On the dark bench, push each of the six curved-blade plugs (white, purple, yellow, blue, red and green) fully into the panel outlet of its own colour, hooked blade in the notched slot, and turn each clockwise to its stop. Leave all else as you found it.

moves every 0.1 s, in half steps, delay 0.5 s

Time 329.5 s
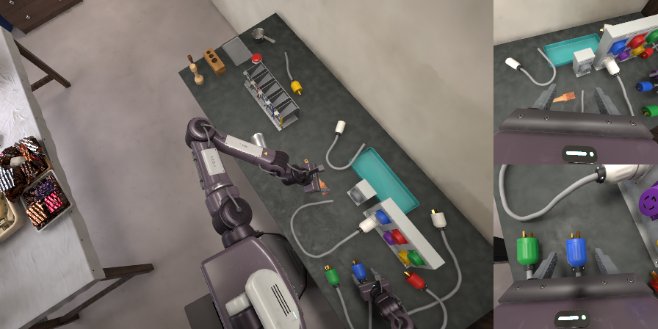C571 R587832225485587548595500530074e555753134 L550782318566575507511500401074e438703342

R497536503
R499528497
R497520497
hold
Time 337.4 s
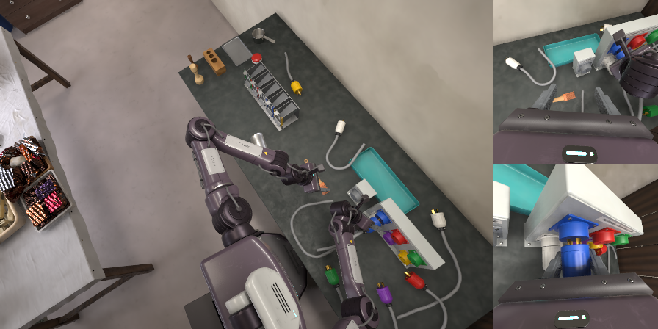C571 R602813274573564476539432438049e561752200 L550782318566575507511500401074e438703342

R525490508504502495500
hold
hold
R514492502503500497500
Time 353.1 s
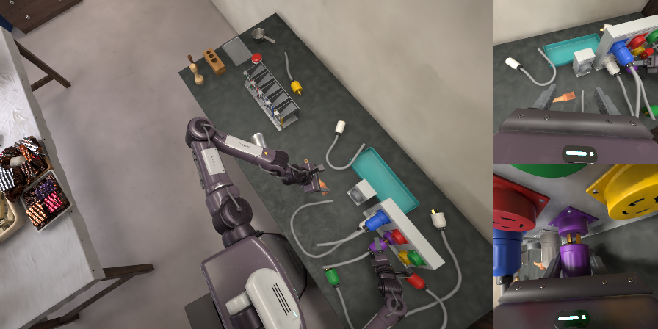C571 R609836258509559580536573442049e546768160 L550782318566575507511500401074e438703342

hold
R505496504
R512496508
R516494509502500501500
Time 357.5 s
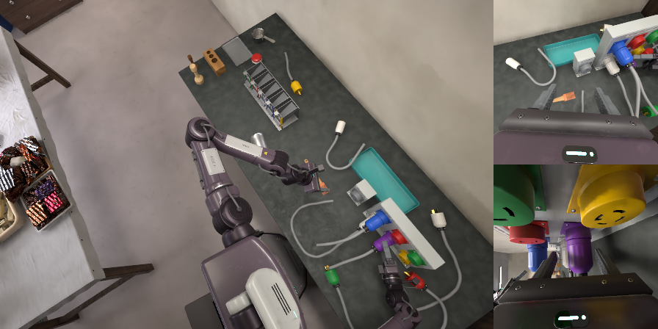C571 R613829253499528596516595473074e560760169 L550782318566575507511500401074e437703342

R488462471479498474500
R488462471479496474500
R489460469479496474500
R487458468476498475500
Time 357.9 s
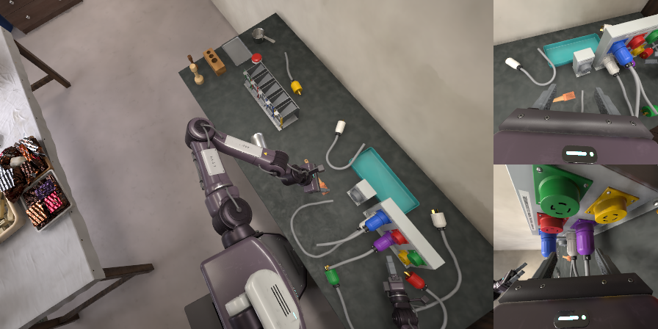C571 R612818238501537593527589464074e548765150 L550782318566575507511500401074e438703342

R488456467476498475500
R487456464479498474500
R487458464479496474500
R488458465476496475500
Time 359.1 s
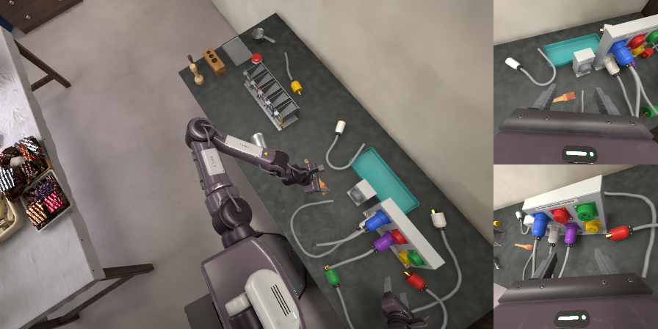C571 R605790216530571564567532433074e532753120 L550782318566575507511500401074e438703342

R498492493490500491500
hold
hold
hold
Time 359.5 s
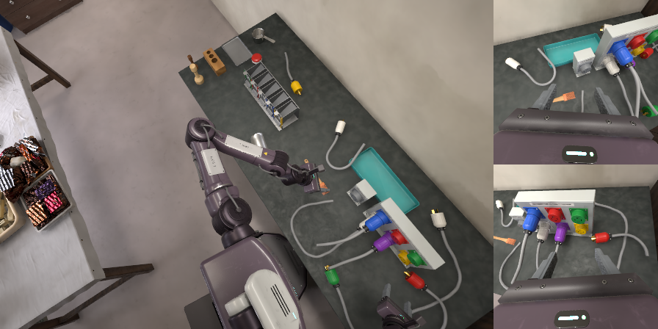C571 R603783211542574552572508431074e531747115 L550782318566575507511500401074e438703342

hold
hold
hold
hold
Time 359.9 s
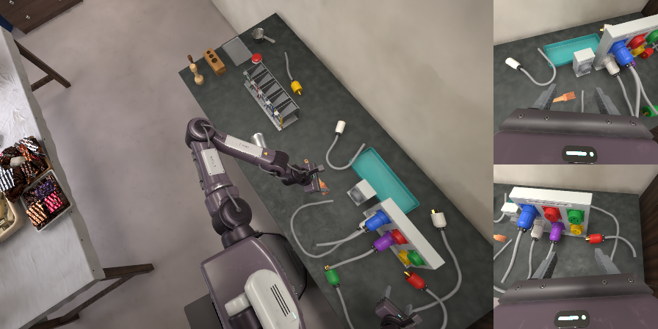C571 R603782210546575548572500431074e531746114 L550782318566575507511500401074e438703342

R499500497
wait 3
B501502501
B502505503
B504510506
B506515509
L496500505500500500500 B508520511
B510524513
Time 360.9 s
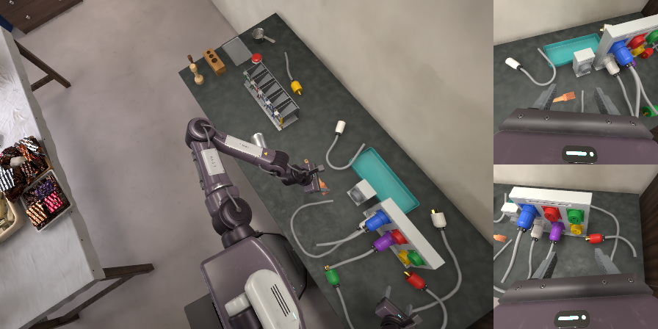C571 R603782210546575548572500431074e531746114 L550782318566575507511500401074e438703342

L497500503 B512528516
B513532518
B514537521
B516541523
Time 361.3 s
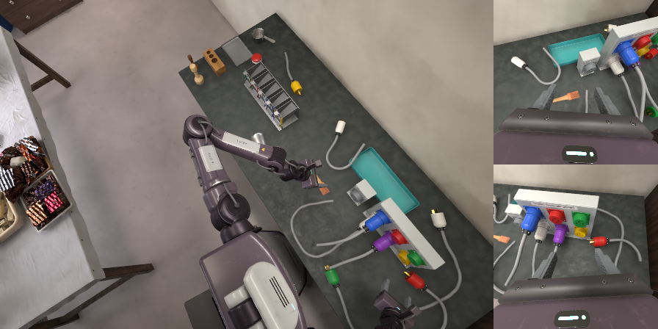C571 R603782217545575549573500432074e532746119 L547782324566575509513500401074e435703345

B517544525
R495498503 B518547526
B519550528
B521553530
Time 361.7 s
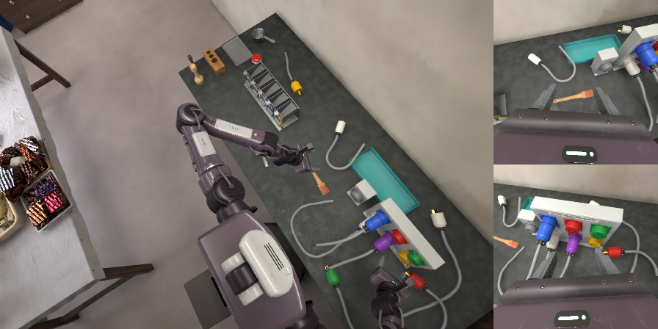C571 R602782235543575551576500435074e536746135 L542782340565575512517500401074e428703357

B522556532
B522559533
B523561535
R496498501501500498500 B524563536
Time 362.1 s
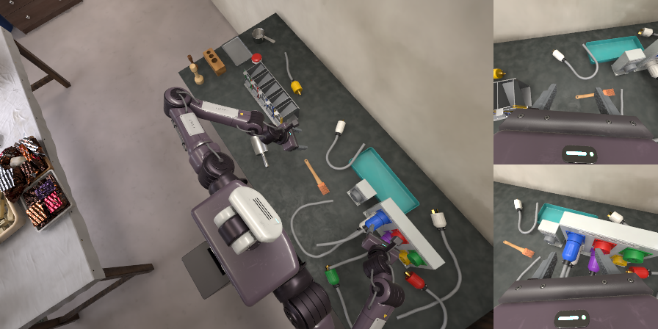C571 R597782269538575554582500442074e539746160 L528782369564575517526500403074e415703373

B525564536
B525566537
B525567538
B525567538
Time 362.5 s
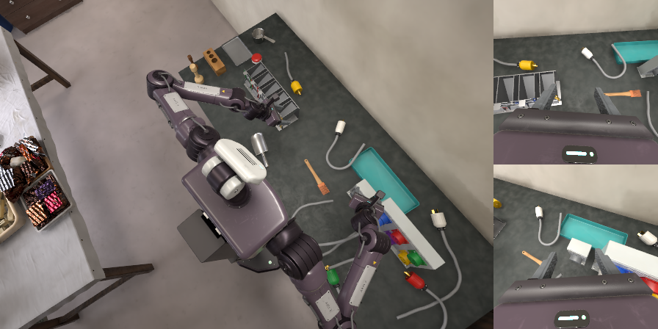C571 R588782308532575558587500451074e541746193 L509782400562575524535500406074e397703393

B525567537
B525567538
B525567538
B525566537
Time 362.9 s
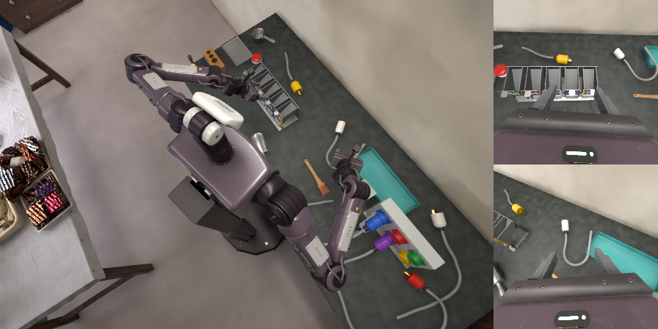C571 R573782351526574561592500461074e539746231 L484782434559575530546500411074e374703413

R499498497 B525565536
B525564536
B524562535
B523560534
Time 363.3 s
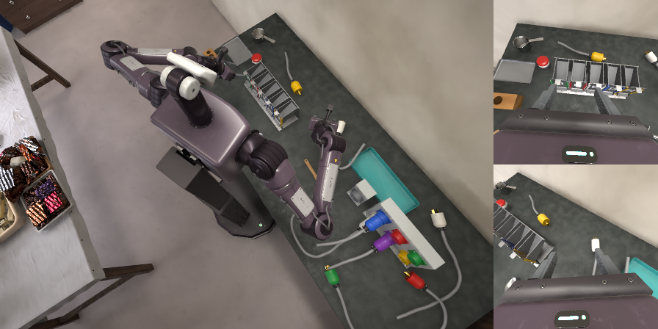C571 R552782394519574564596500472074e533746270 L454782465555575537556500417074e347703432

B522558533
B521556531
B520553530
B519549528
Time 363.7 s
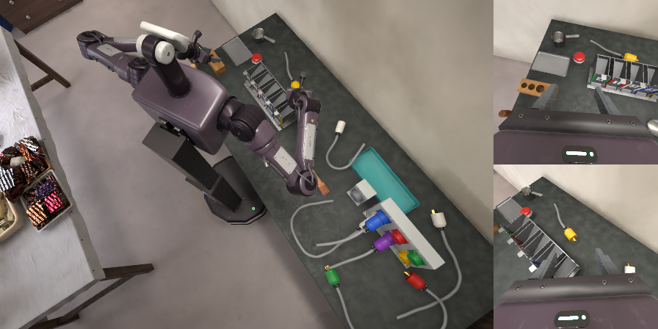C571 R531782427512575566598500482074e522746307 L427782489551575542564500423074e320703447

B518546526
B517542524
B515539522
B514535520
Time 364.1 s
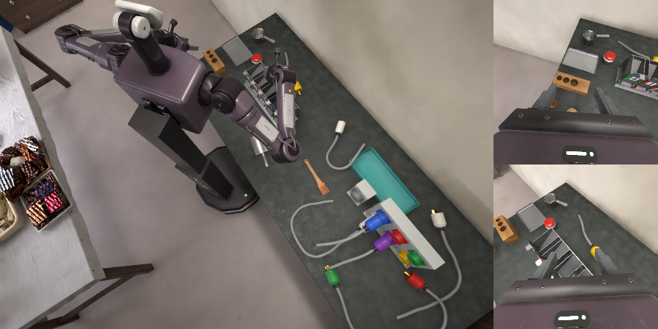C571 R502782463505575567600500493074e509746339 L392782512546575548572500431074e294703457

B512531517
B511526515
B509522513
B507518510
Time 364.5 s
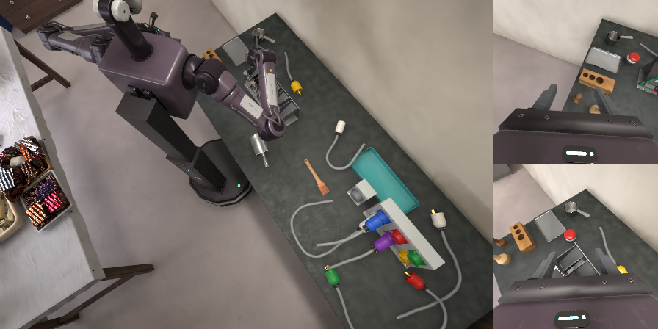C571 R480782486500575567600500501074e497746363 L366782526542575551577500436074e272703463

B505513507
B504508505
B502504503
hold
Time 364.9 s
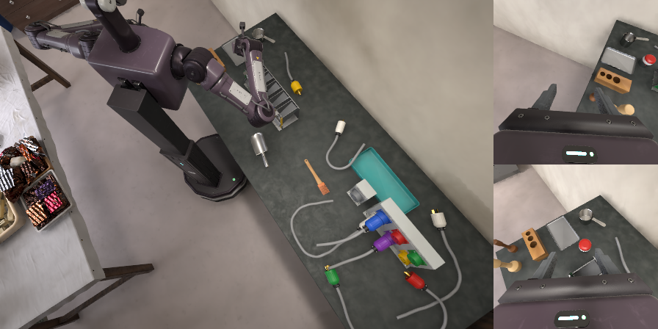C571 R465782500496575567600500506074e487746379 L349782534540575553580500441074e257703467

L503498497
hold
hold
hold
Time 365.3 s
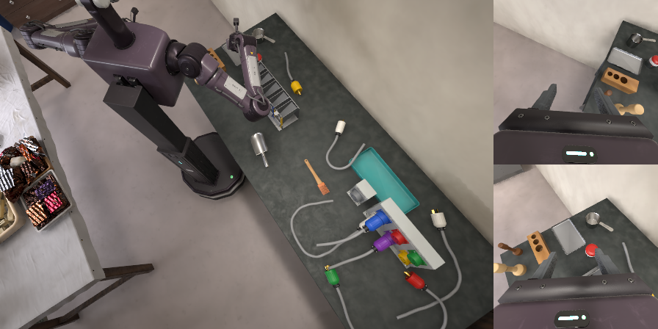C571 R459782505495575567600500508074e483746386 L342782537538575554582500442074e251703468

R501500498500508500500
R506502496500516500500
R517506493498526499500
R526512492497534501500
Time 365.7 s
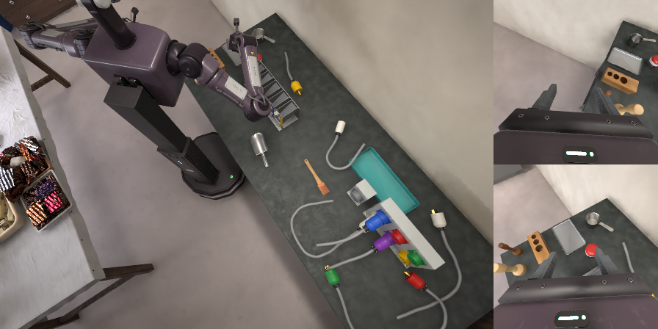C571 R459782505495574567600500508074e483746386 L343782536538575554582500442074e250703468

R530514491497536501500
R533516490497536501500
R535516488497536501500
R536516487498536499500
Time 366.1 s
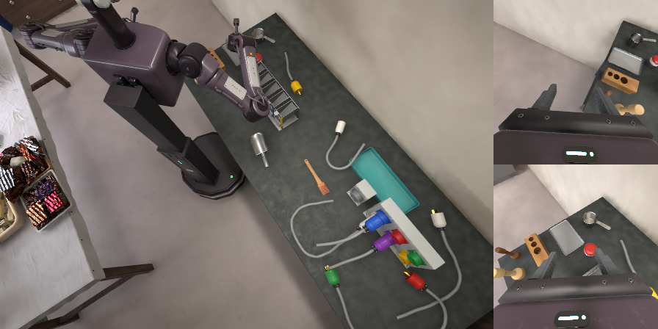C571 R460783505500575566600500499074e482747386 L343782537538575554582500442074e250703468

R533516488498538499500
R534518486497538501500
R536518487497536501500
R536518487497536501500
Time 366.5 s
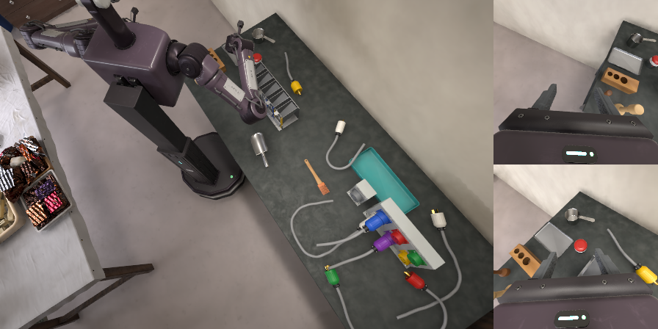C571 R467786503517576562596501472074e478750386 L343782537538575554582500442074e250703468

R538518487499536502500
R539520485499536502500
R539520483499536502500
R539520483499536502500
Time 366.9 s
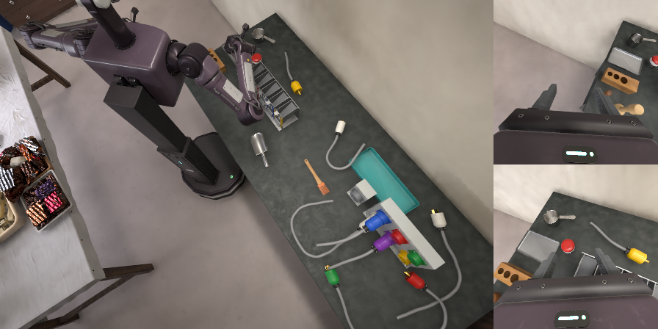C571 R475790500534578553584501446074e475753386 L342782537538575554582500442074e250703468

R539520485499536502500
R537520485499536502500
R537522483499536502500
R539522483499536502500
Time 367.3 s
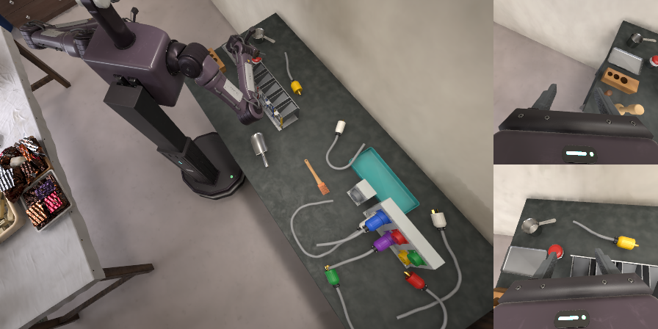C571 R483795498546579541566501425074e474754388 L343782537538575554582500442074e250703468

R539520483499536502500
R540522481499536504500
R540522481499536504500
R537522483499536502500
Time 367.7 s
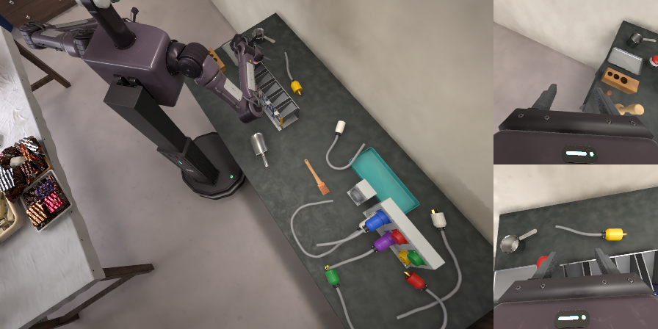C571 R492800494554580527543501410074e474756391 L343782537538575554582500442074e250703468

R537520485499536502500
R535522484499536502500
R535520484499536502500
R535520484501536503500
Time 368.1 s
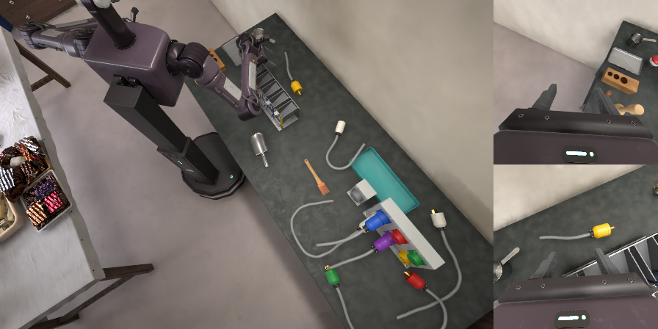C571 R501805491557582510516501401074e472759395 L343782537538575554582500442074e250703468

R533520483501536503500
R533520483501536503500
R530518485501536503500
R528518486501536503500
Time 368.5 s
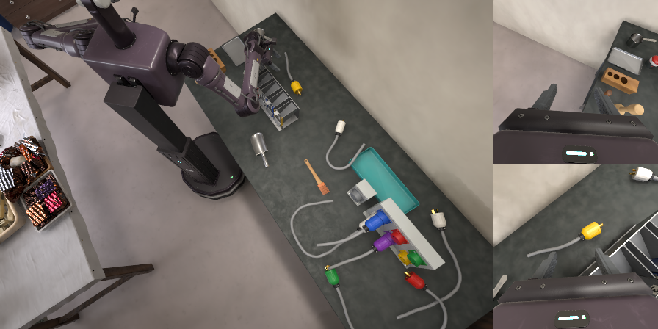C571 R508810488556582494488501401074e470762400 L343782537538575554582500442074e250703468

R528518486500536500500
R528518486502536501500
R527516488501536503500
R525516487501536503500
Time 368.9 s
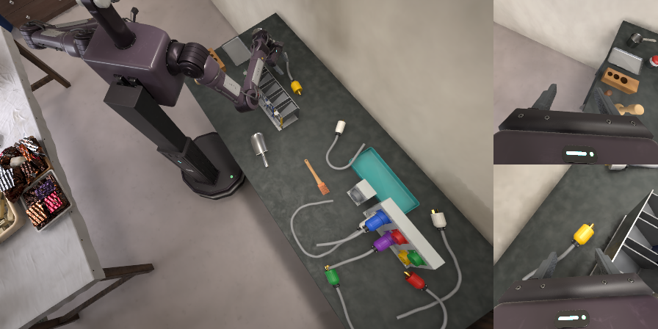C571 R516815484550584479461501408074e469763407 L343782537538575554582500442074e250703468

R523518487502536501500
R523518489502536501500
R520520490504534501500
R518522491504532501500
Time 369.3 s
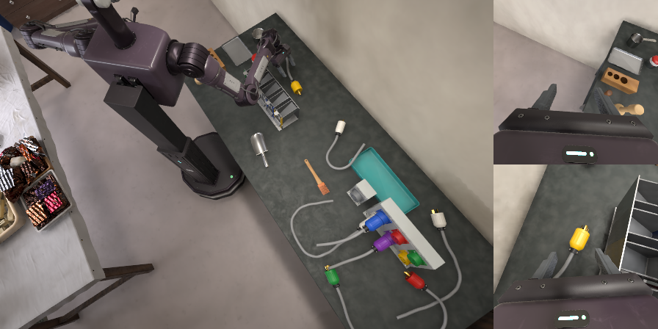C571 R522819482541585466436500423074e469764414 L343782537538575554582500442074e250703468

R513524492502526501500
R509526492502522501500
R504528495502516501500
R501526498500512500500
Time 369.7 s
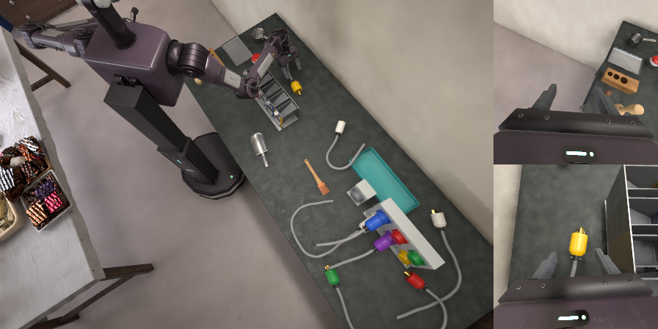C571 R528823479529585457418500443074e470763422 L343782537538575554582500442074e250703468

R498516499500506500500
hold
R499498497
hold
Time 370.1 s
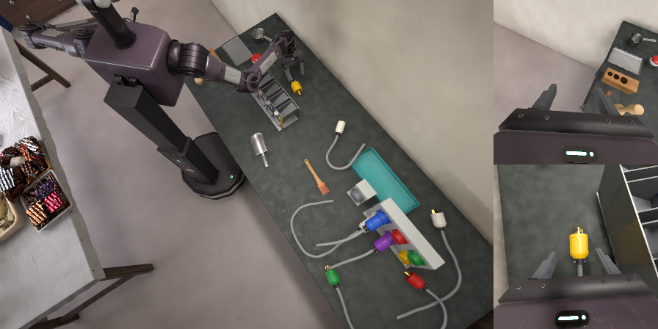C571 R530829478520586454408500461074e470761429 L343782537538575554582500442074e250703468

hold
hold
R504510482
R507524465500498500500
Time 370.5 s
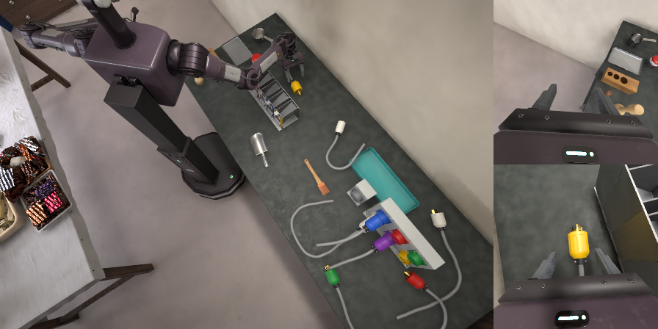C571 R530833478518586453407500464074e470761433 L343782537538575554582500442074e250703468

R508534456
R507540458500498500500
R503544472500498500500
R500540487
R499530497
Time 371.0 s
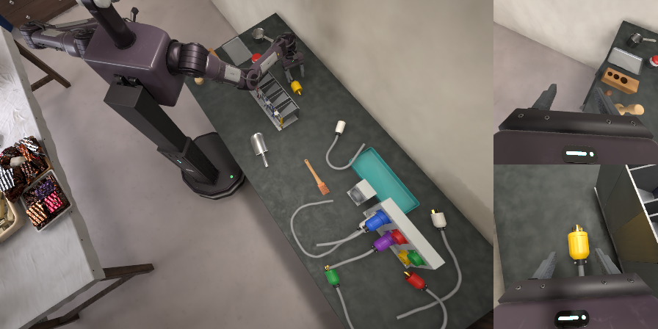C571 R531833477518586453407500464074e470761432 L343782537538575554582500442074e250703468

R500520500
R501510498
R499502497
hold
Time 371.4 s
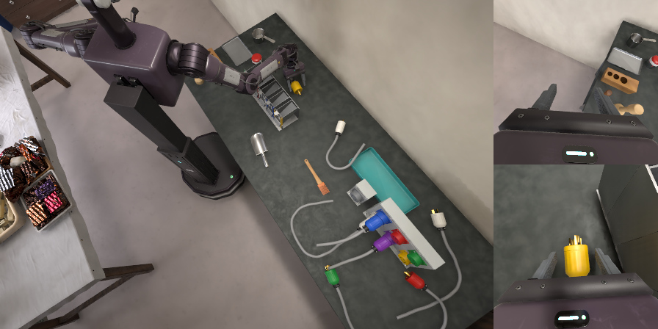C571 R532841469518586453407500463074e469762429 L343782536538575554582500442074e250703468

R499498497500500500460
R499498497500500500460
R499498497500500500460e505496497
R499498497
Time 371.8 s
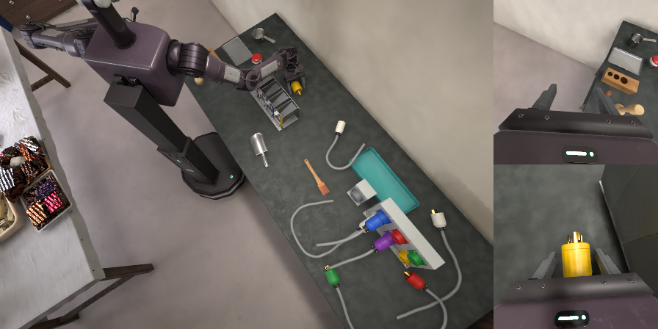C571 R532848469519586453407500463074e469761432 L343782537538575554582500442074e250703468

hold
R498498499502500501460
R498498499502500501490
R499498497500500500490
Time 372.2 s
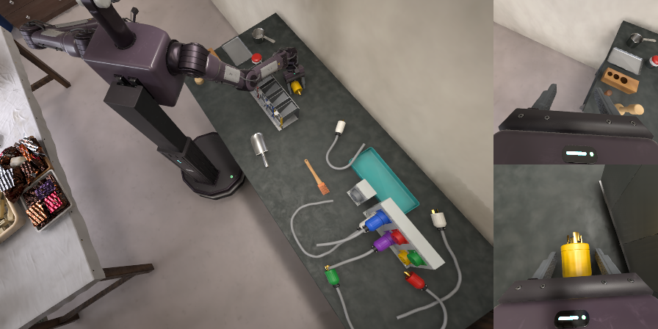C571 R532848469519586453407500463074e469761432 L343782536538575554582500442074e250703468

R499498497500500500490
hold
hold
hold
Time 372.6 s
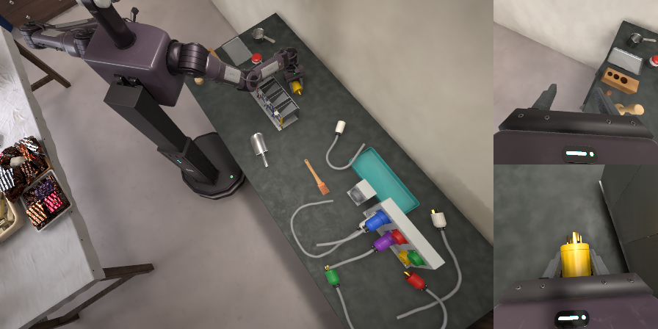C571 R532848469519586453407500463049e469761431 L343782536538575554582500442074e250703468

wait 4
R498498499
hold
hold
R498482499
R500464500
R503446499501496498500
R503430499499494497500
R506412502498486499500
R509398503496478499500
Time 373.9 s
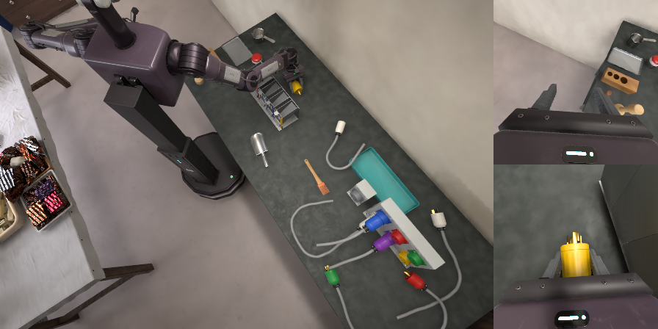C571 R532847469518586453407500463049e469761431 L343782537538575554582500442074e250703468

R513392504495472496500
R513392506495470496500
R510394508495468496500
R506400508493466496500
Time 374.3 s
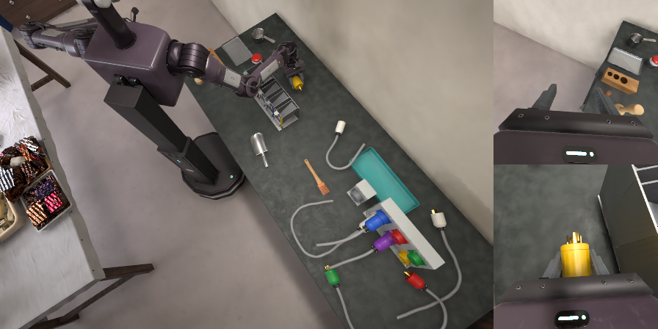C571 R533834469521586454409501459049e469763425 L343782536538575554582500442074e250703468

R496414511495464496500
R486428512497464497500e496502486
R475444513497464497500
R466456514496466499500
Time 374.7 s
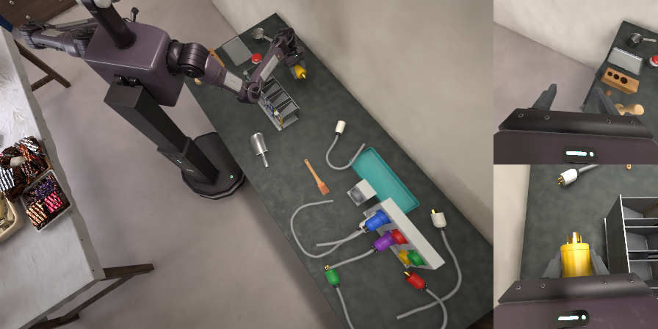C571 R536811471534584457420501440049e472762416 L343782537538575554582500442074e250703468

R459466516498466499500
R455474517501464498500
R448484517501464498500
R444490517500464500500
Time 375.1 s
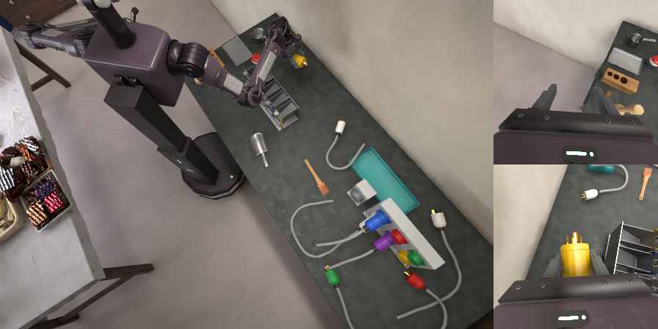C571 R534793474547581466440501420049e473761411 L343782537538575554582500442074e250703468

R444494517500464500500
R446496518500464500500
R448496519500462500500
R450496517500464500500
